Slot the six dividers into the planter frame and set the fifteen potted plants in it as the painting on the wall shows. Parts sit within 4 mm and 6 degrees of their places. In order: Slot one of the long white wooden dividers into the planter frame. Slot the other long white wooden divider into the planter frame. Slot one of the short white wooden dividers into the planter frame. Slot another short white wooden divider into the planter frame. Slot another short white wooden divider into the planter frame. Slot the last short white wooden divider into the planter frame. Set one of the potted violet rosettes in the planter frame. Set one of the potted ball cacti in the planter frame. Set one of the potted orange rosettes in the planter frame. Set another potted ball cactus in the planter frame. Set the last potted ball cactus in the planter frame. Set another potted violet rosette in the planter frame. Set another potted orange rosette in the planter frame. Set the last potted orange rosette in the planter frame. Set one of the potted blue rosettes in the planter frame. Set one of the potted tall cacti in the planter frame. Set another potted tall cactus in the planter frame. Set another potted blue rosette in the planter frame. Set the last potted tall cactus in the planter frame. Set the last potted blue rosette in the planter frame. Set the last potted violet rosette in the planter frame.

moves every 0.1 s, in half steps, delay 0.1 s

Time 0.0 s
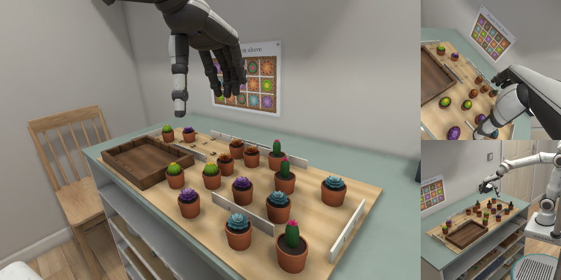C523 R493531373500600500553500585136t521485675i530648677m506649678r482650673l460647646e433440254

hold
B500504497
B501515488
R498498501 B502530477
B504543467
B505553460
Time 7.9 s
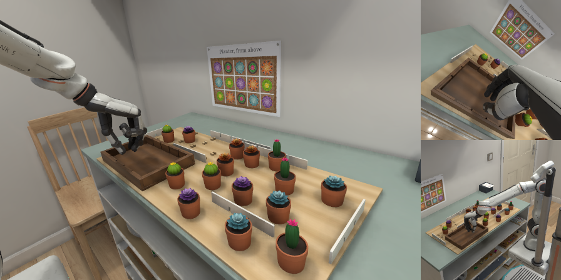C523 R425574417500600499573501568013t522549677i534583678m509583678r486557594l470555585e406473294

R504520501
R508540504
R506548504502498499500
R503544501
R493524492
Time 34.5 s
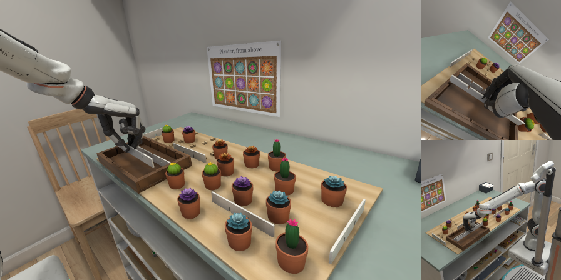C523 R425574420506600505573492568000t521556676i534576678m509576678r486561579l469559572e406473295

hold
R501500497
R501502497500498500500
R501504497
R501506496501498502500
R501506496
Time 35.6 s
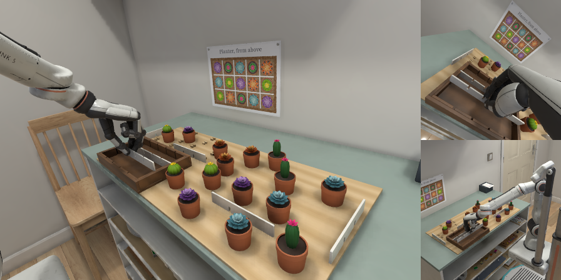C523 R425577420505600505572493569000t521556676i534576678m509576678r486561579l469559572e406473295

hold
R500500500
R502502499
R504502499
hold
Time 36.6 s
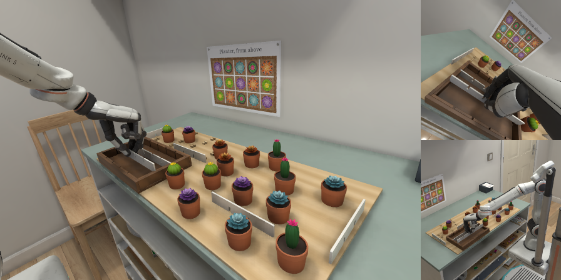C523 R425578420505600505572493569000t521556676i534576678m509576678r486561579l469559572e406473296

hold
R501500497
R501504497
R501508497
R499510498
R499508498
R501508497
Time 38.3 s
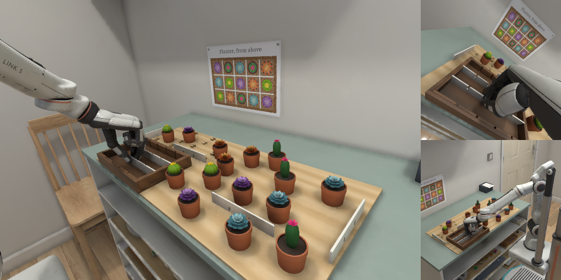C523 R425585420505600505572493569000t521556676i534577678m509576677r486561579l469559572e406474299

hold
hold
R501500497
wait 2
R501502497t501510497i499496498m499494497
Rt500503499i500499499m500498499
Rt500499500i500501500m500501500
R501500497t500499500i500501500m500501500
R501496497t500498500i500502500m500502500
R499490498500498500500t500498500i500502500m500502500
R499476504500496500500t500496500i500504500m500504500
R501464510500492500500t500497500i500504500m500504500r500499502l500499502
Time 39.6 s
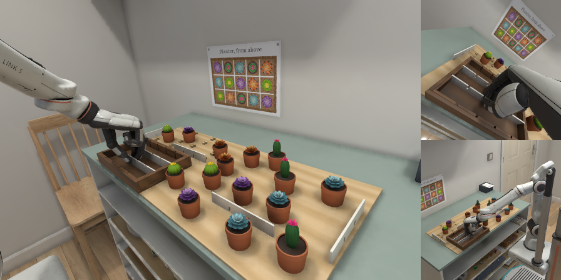C523 R425584420505600505571493570005t521553676i534579678m509579678r486561579l469559572e406474298

R501458523500482500500r500498506l501498505
R500460536500472500500t500499500i499501500r500498505l500498504
R500470544500468500500m500501500r500498509l501498507
R500480549501464502500l501500505
R500488551501464502500r500499506l501500504
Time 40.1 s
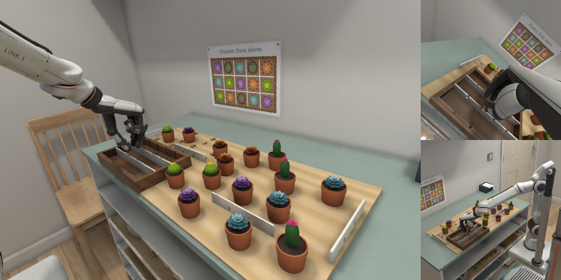C523 R425575427505600505557493582012t521550676i534583678m509583678r486558587l469556578e406473298

R500490551503464501500r500500503l500500502
R502496550503464501500r500500502l500500502
R503498547503464501500l500500502
R502500548503464501500r500500501l501499502
R502498548503466501500
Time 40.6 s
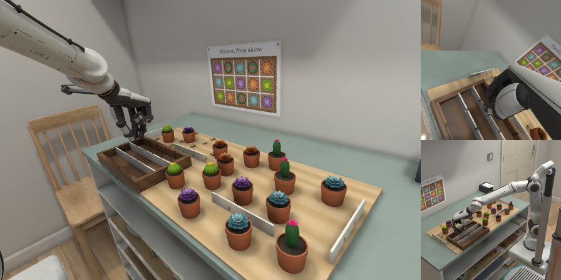C523 R425574441502600505526494596012t521550676i533583678m509584678r486557593l469556583e408475308

R502500550503466501500
R500500551503464503500
R500500551503464503500
R498500551503462501500
R500500551501462502500
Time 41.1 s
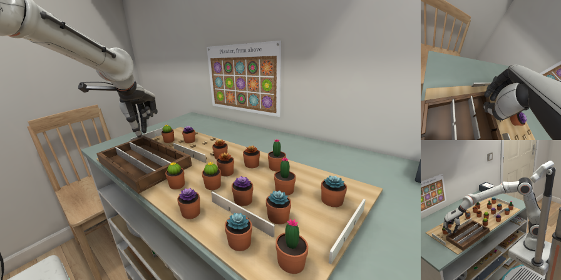C523 R425574455500600506493494600012t521550676i533583678m509584678r486557594l470555585e412479322

R498500551501464504500
R500502549503464503500
R500504549503464501500
R500506551501464502500
R500510549501464502500
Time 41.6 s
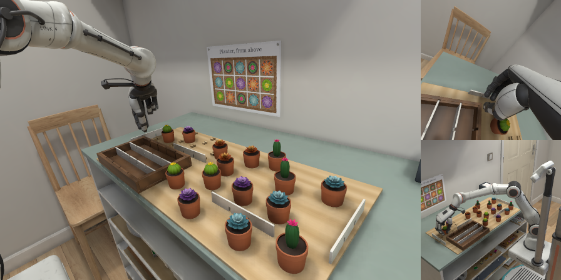C523 R425574469498600506459494591012t521550676i533583678m509584678r486557594l470555585e419488340

R500514542501468502500
R500516536501474502500
R499520528501482502500
R499522517503488501500
R500514506503494501500
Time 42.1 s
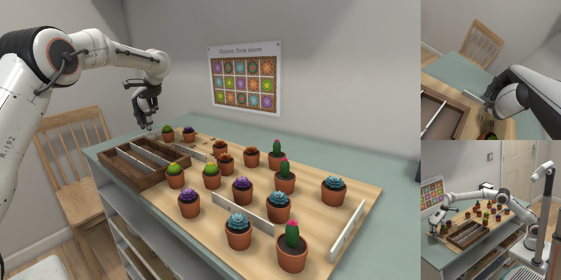C523 R425579481496600504437494577012t521550676i533583678m509584678r486557594l470555585e424503357

R500504500
hold
hold
hold
hold
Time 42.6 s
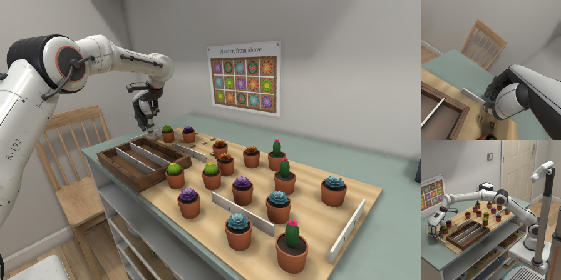C523 R425581482495600505434493575012t521550676i533583678m509584678r486557594l470555585e425505358

R499496496
R499494496
hold
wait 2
R502510499
R502522499
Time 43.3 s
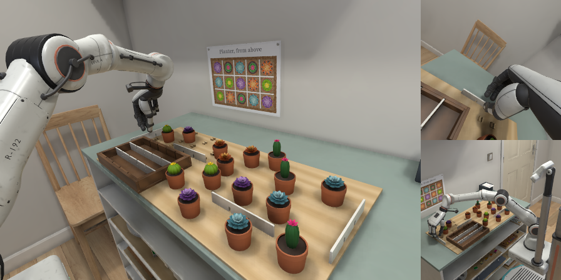C523 R424581482495600505435493575012t521550676i533583678m509584678r486557594l470555585e425505358

R502526499
R501518497
R501510497
hold
hold
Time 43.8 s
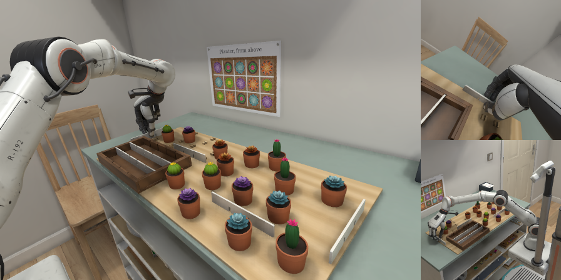C523 R425586482495600505435493575012t521550676i533583678m509584678r486557594l470555585e425506359

hold
Rt500504500i500496500m500495500
hold
Ri500496500m500495500
Rt500503500i500496500m500495500
Rt500503500i500496500m500495500
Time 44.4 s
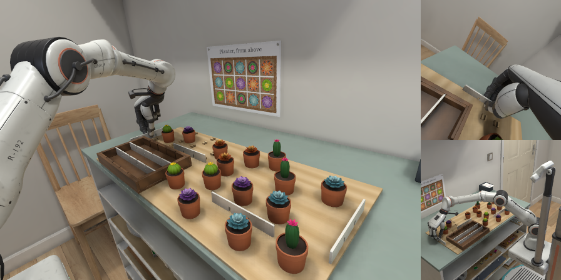C523 R425586482495600505435493575004t521554676i534579678m509578678r486557594l470555585e425507359

Rt500499500i500495500m500499500
Rt500503499i500499499m500498499
Rt501510497i499498498m499496497r500500496l500501497
Rt502516495i498496498m499494497l501500496
Ri498494498m499494497r500500496l501501496
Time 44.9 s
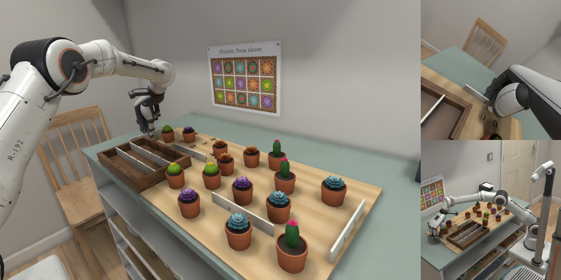C523 R425586482495600505435493575000t521555676i534577678m509576678r486557591l470556583e425507359

Rm500493497r500500496l501501496
Rt501513496r500500496
Rr500501496l500501497
Rr500501496l500501497
hold
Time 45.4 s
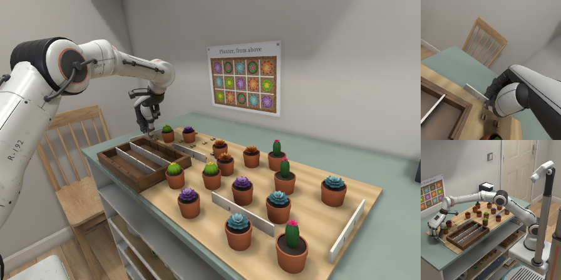C523 R425586482495600505435493575000t522556676i533577678m509575678r486558585l470558577e425507359

Rr499501496l500501497
hold
hold
R498484494r500502498l500501498
R499460492
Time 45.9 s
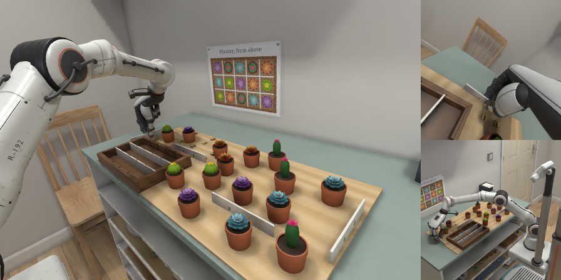C523 R425586482495600505435493575000t522556676i533577678m509575678r486559581l469559573e425507359

R495442472500498500500
R491438442
R486444414500498500500
R484456398500498500500
R484472389498496501500
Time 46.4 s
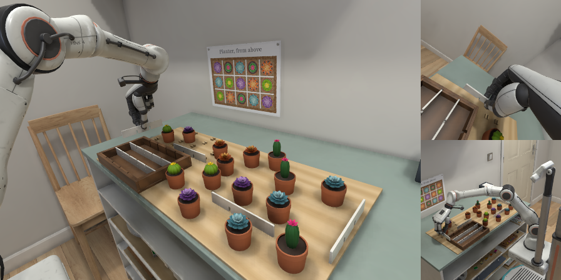C523 R423572469496600506434493574000t522556676i533577678m509575678r486560579l469560572e423495348

R483482388
R484494398498498501500
R486506408498498501500
R489520430
R494530458496498501500
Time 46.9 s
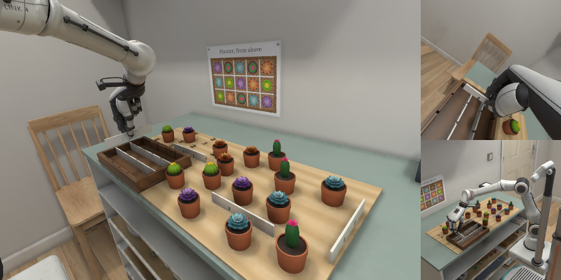C523 R418571442495600507432492573000t522556676i533577678m509575678r486560579l469560572e417480325

R497528480
hold
R501502496
hold
hold
hold
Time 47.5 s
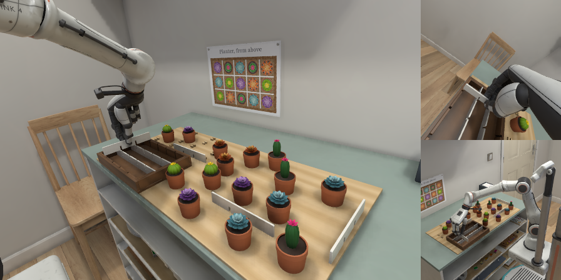C523 R418575438495600505432493573000t522556676i533577678m509575678r486560579l469560572e416479322

hold
R499498498500498500500
R500498500500496500500
hold
R502500499500498500500
R501500497500496500500
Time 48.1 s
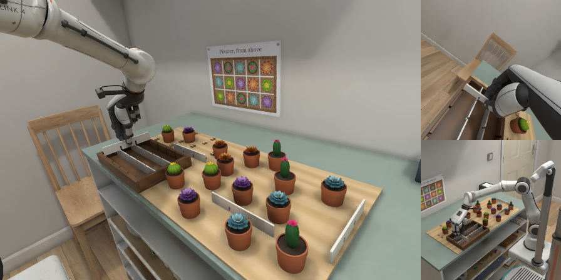C523 R418575439495600505430493571000t522556676i533577678m509575678r486560579l469560572e416479323

hold
R499500498500498500500
R499500498500498500500
R499502498500496500500
R502502499
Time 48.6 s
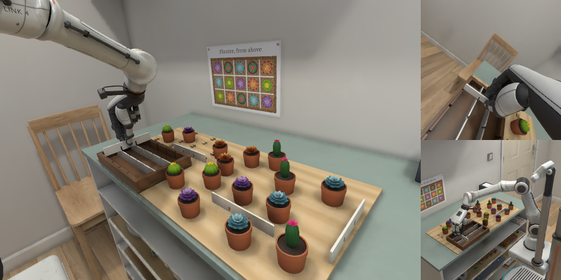C523 R418576439495600505428493569000t522556676i533577678m509575678r486560579l469560572e417480324

R502504499
R499502498t500513495i499494498m499494497r499501500
R499502496
R501500496
hold
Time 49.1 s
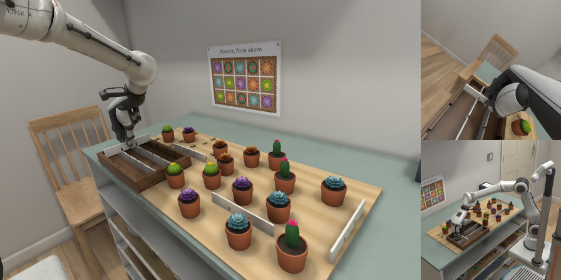C523 R418577439495600504428493569000t521556676i533577678m509575678r485561580l469560572e417480325

R499498498
R497500499
R498500501
R502500499
hold
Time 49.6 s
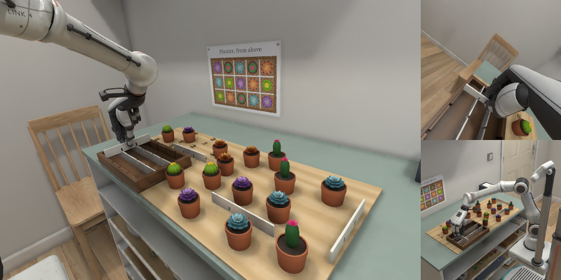C523 R418578439495600505428493569000t521556676i533577678m509575678r485561580l469560572e417480325

R503500497
R501502496
hold
hold
hold
R499500498
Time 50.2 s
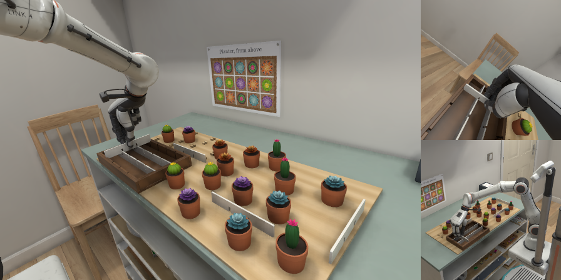C523 R418578439495600505428493569000t521556676i533577678m509575678r485561580l469560572e417480325

R499504498
R499506498
R501508497
R501508497
R499508498
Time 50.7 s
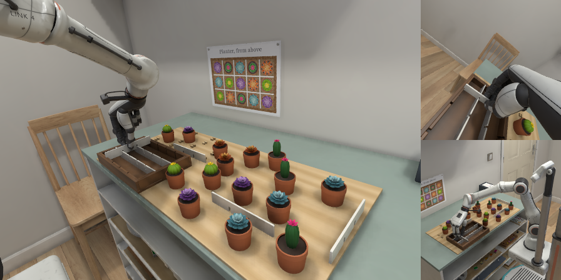C523 R418580439495600504428493569000t521556676i533577678m509575678r485561580l469560572e417480326

R499506498
R499508498
R501508497
R501508497
R501506497
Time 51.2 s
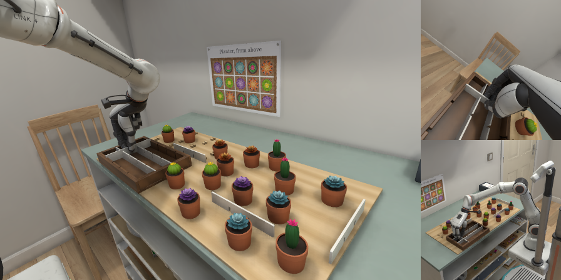C523 R418583439495600504428493569000t521556676i533577678m509575678r485561580l469560572e418481327

R499508498
R499506498
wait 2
Rt500506498i500497499m500497499
R499500498t500499500i500499500m500499500
Ri500501500m500501500
R501498496t500499500i500502500m500502500
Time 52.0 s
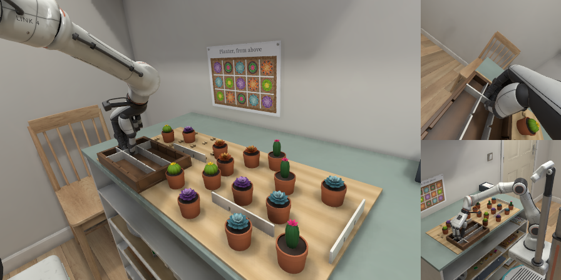C523 R418584439495600505428493569001t521554676i534577678m509576678r485561580l469560572e418481327

R501496496t500499500i500503500m500503500
R501490497t500498500i500503500m500503500
R506478498499504498500t500497500i500504500m500504500r500500501l500500501
R513468495499512498500m500505500r500498506l500499502
R525464494499522498500i500502500r500498505l501497507
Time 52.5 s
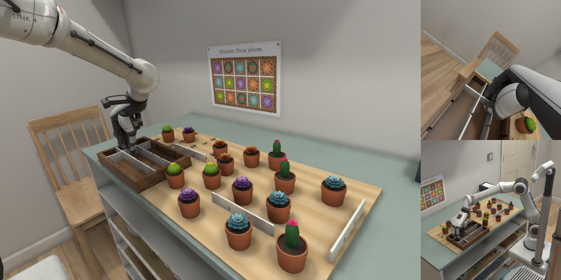C523 R419582439495600504429494571009t521551676i534582678m509581678r485560580l468560573e418481326

R535470492497530499500r500498509l502495507
R542478492497536499500t500499501l501498507
R544484492497536497500r500499507l500501504
R544490492497538497500r500500503l501500503
R544492492497538497500r500500502l501500502
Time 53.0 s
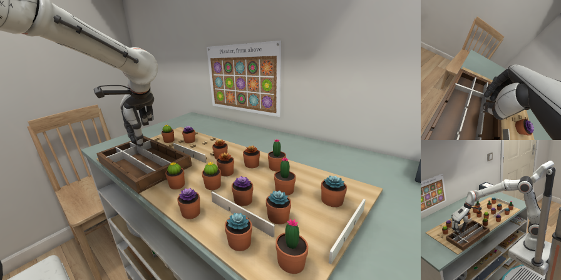C523 R429576437498600503454497589013t521549677i534583678m509584678r486557592l469556582e416478318

R544494492497538497500r500500501
R544494492497538497500l500500501
R544496492497538497500
R545496491497538497500
R545498491497538497500
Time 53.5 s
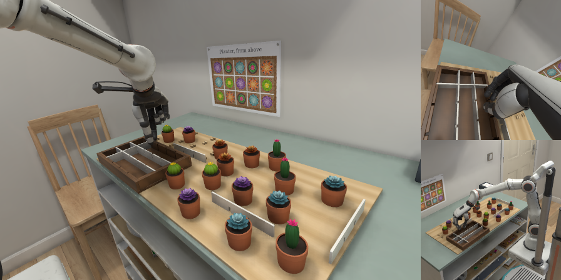C523 R441575435499600500488500599013t521549677i534583678m509584678r486557594l469556584e414476313

R546496493497538497500
R544496493497536497500
R544496492495536498500
R545498491496538499500
R548498492496540499500
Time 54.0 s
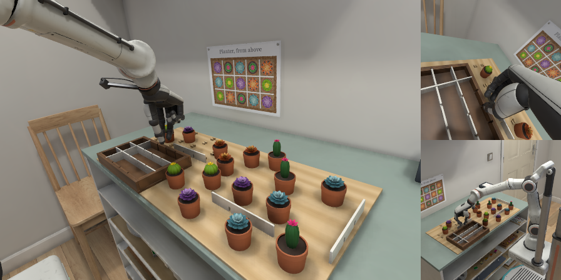C523 R453575433498600497523504597013t521549677i534583678m509584678r486557594l469556584e414476311

R548498492496538499500
R544500492495536498500
R544504492496538499500
R544506493496538499500
R542510492496532499500
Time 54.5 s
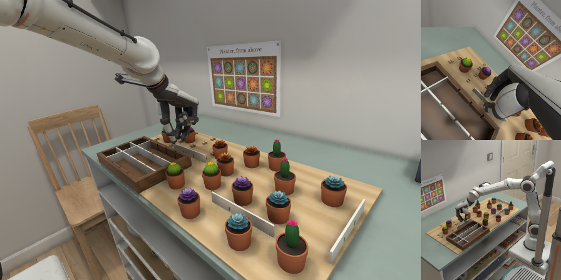C523 R465575432495600495556507582013t521549677i534583678m509584678r486557594l469556584e415476314

R533514493497526499500
R523520494497520499500
R515522495497512499500
R507514496499506498500
hold
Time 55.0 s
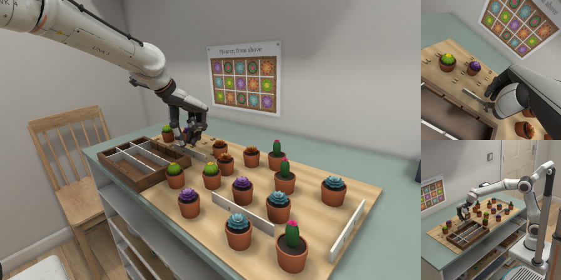C523 R472580431493600493571509570013t521549677i534583678m509584678r486557594l469556584e417478318

hold
R499512498
R497526499
R497528499
R499520498
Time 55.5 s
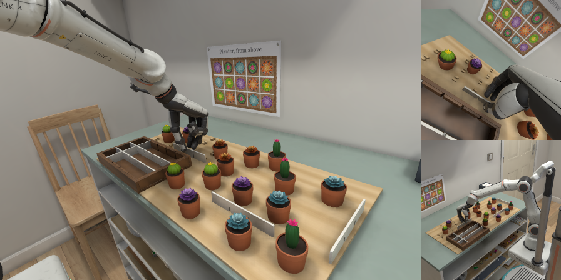C523 R472584431494600493571509570013t521549677i534583678m509584678r486557594l469556584e417478319

hold
R501502496
hold
hold
Rt500504500i500497500m500497500
Rt500506500i500495500m500495500
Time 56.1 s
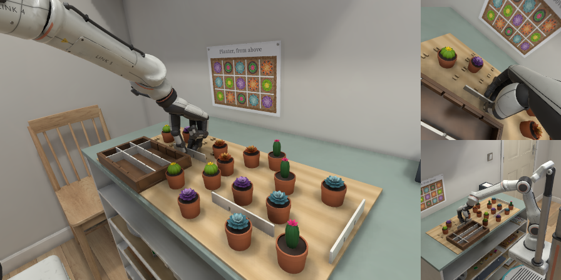C523 R472586431494600494571509570013t521549677i534583678m509584678r486557594l469556584e418478320

Rt500506500i500495500m500495500
R499500498t500506500i500495500m500495500
Rt500503500i500495500m500495500
Rt501504498i500498499m500499499
Rt501510496i499497498m499497498r500500497l501500498
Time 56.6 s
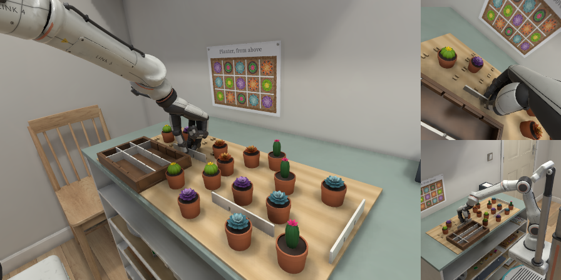C523 R472586431494600494571509570001t521555678i534577679m509577679r486557594l469556584e418478320

Rt502516494i498495497m499495496r500500496l501501496
Rt502516495i498493498m499493497r500500496
Ri498493497r500500496l501501496
Rr500500496l501501497
Rr500501496l501501497
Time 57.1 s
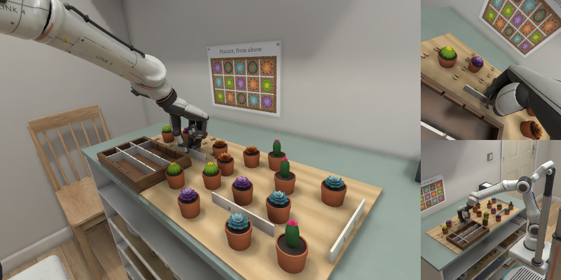C523 R472586431494600494571509570000t521557676i533577678m509578678r486557589l470557580e418479320

R501492497t502514495r500501496l500501497
R499472498500498500500
R495452498500496500500m500493496r500501496l500501497
R484442497502486499500
R473442496502474499500r500501497l500501497
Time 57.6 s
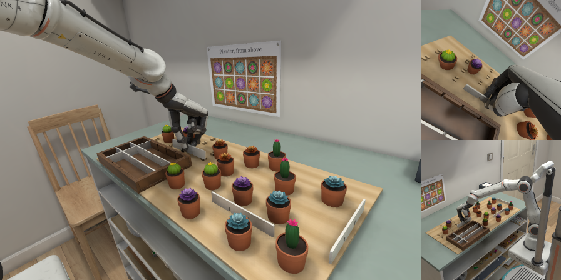C523 R471581431494600493570509571000t521557676i533578678m509578678r486558583l469558575e417478318

R466456495504466499500
R463472496504464499500m499493497r499502498
R460482495504462499500
R460486495504462499500
R463492496504462501500
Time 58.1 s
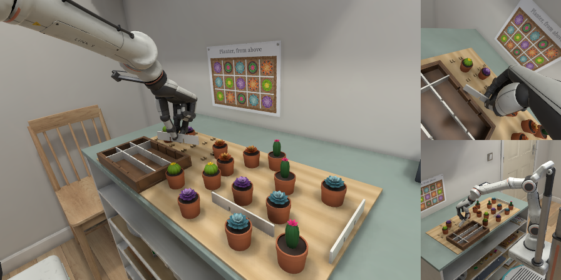C523 R463571430499600495546505589000t521557676i533578678m509578678r486560579l469559572e414475311

R463496496504462501500
R462496494505462502500
R462496494505462502500
R463498496505462502500
R463498496503462503500
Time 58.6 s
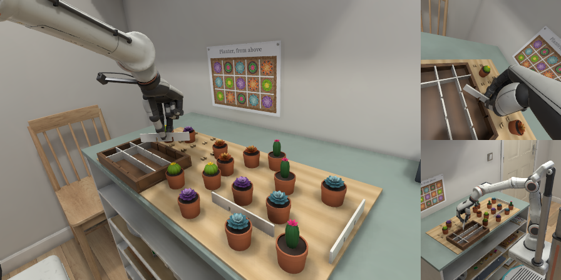C523 R452570430501600498512502599000t521557676i533578678m509578678r486560579l469559572e412475307

R462496494503462503500
R462496494505462502500
R465498495505462502500
R465498495503462503500
R463500496504462505500
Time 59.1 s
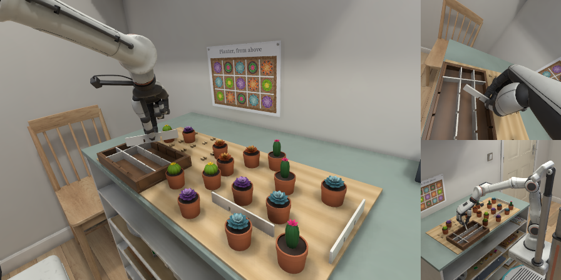C523 R442569429501600502476498597000t521557676i533578678m509578678r486560579l469559572e413475307

R462502494504462505500
R464504493502462506500
R465506495502464506500
R469512496501468504500
R473516496501472504500
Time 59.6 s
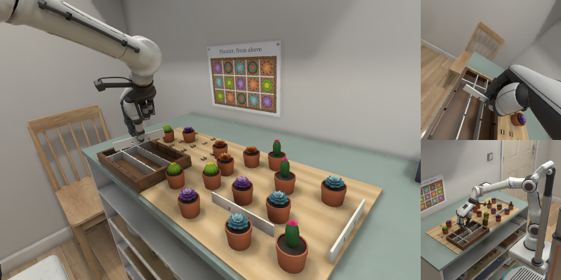C523 R432570428497600505444494583000t521557676i533577678m509578678r486560579l469559572e415476311

R480518496501480504500
R489522498501486502500
R495514498
hold
R501498496
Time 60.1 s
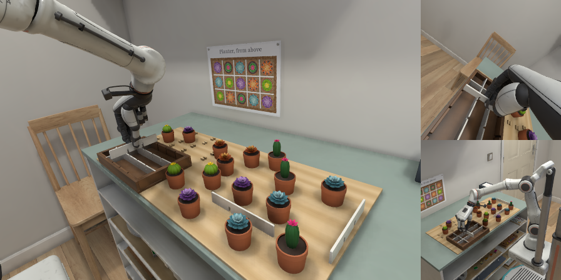C523 R427575428495600505431493572000t521557676i533578678m509578678r486560579l469559572e417477316

R501498496501500502500
hold
hold
hold
R502500499
R502502499499500498500t501513496
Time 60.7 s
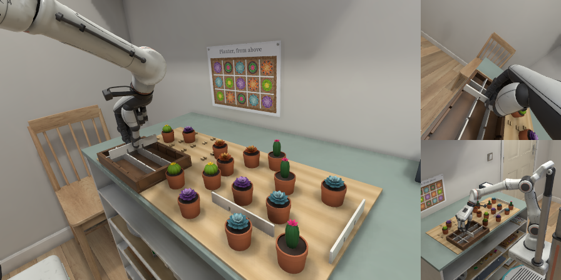C523 R427575428494600505431492572000t521557676i533577678m509578678r486560579l469559572e417477316

R501502497497502499500
R501502497
R501504497
R501506497499500498500
R501506497
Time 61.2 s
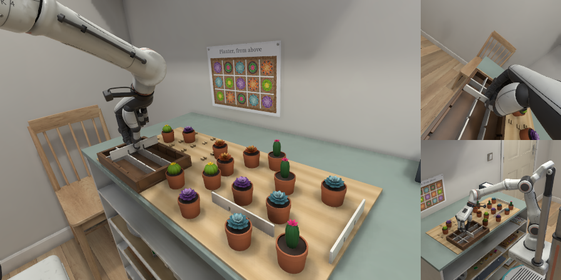C523 R428576428495600504431494573000t521557676i533577678m509578678r486560579l469559572e417477317

R499504498
R501502496
R501500496
hold
R499500498
R498500501
